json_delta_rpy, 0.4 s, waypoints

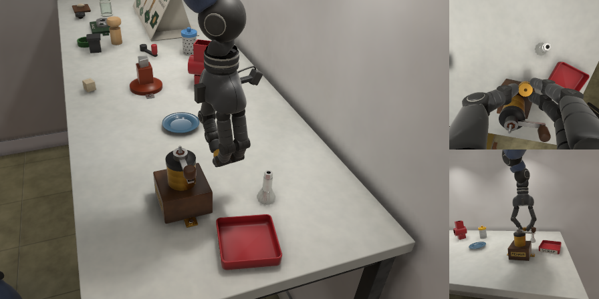R 754 -509 128, 0 0 -100, -6 -100 0, 18, tips 0 -21 176, 15 20 178, -15 19 177. Base. Camera 408 -1071 618, 43 68 -59, 85 -53 2

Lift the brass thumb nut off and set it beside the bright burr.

{"arm": {"position": {"x": 23.2, "y": -9.7, "z": -56.2}, "rotation": {"roll": -0.3, "pitch": -0.3, "yaw": -15.4}, "grip": 0.02, "thumb": {"thumb_x": 0.0, "thumb_y": 10.3, "thumb_z": -4.0}, "index": {"index_x": 0.0, "index_y": -10.1, "index_z": -3.3}, "middle": {"middle_x": 0.0, "middle_y": -8.2, "middle_z": -2.9}}, "base": {"forward": 0.2, "left": 0.0, "turn_left": 0.0}}
